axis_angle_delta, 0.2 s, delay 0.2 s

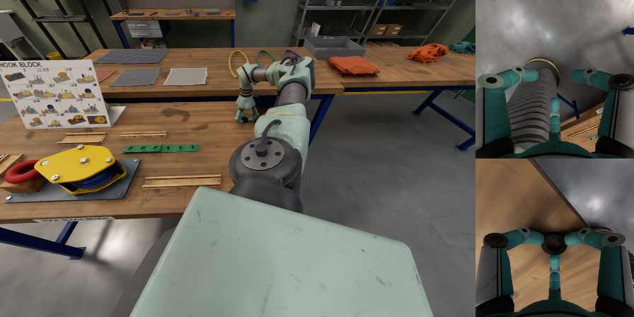R 215 -764 822, 0 0 -100, -57 82 0, 35, tips 0 -27 132, 22 13 132, -22 13 132. L 414 408 1055, 0 0 -100, 100 9 0, 57, tips 0 36 138, 32 -18 138, -32 -18 138. Base. Head -73 50. Camera 46 -75 1351, 19 -61 -77, -96 -29 0

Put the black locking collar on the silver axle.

right position: 0.0 0.0 0.5; rotation: -0.41 -0.90 0.14 0.2; gripper: 2.0; thumb: 0.0 0.4 -0.2; index: -0.6 -0.4 -0.3; middle: 0.6 -0.3 -0.4
left position: 0.0 0.0 0.0; gripper: 5.7; thumb: 0.0 0.0 0.0; index: 0.0 0.0 0.0; middle: -0.1 0.0 0.0
base: 0.0 0.0 0.0
head: 0.1 0.0
